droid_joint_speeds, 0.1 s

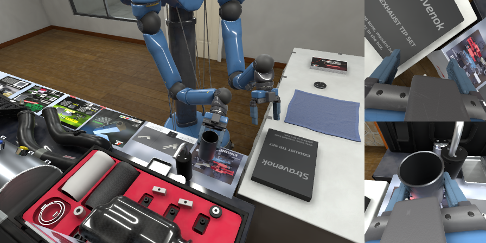R joints -27 22 94 -58 -80 47, 664 -129 123, 72 -57 -40, -56 -82 14, 65. L joints -8 30 108 0 -109 10, 636 134 150, 49 -7 -87, 1 -100 9, 94. Torso joints 481. Camera 1206 -359 757, -73 18 -66, 28 96 -6

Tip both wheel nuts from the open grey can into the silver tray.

[-0.03, -0.25, 0.35, -0.37, -0.50, -0.54, 0.41, 0.00, 0.00, 0.00, 0.00, 0.00, 0.00, 0.00, 0.000]
